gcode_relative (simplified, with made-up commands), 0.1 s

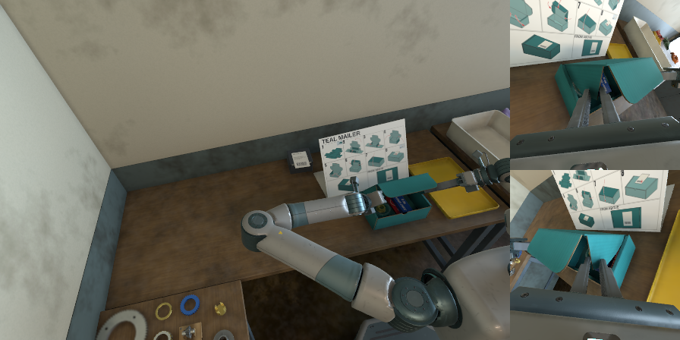R 515 -155 151, 38 69 -62, 30 -72 -62, 20. L 510 60 150, 39 -67 -63, -26 -74 62, 21. Base. Camera -129 569 1101, 71 -4 -71, -17 -98 -11

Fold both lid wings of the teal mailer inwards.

T1 G91 G1 X-1.4 Y-0.2 Z-1.4 A0.2 B-0.7 C0.0 S18.9
T2 G91 G1 X-1.5 Y-0.5 Z-1.3 A0.0 B0.0 C0.0 S19.4
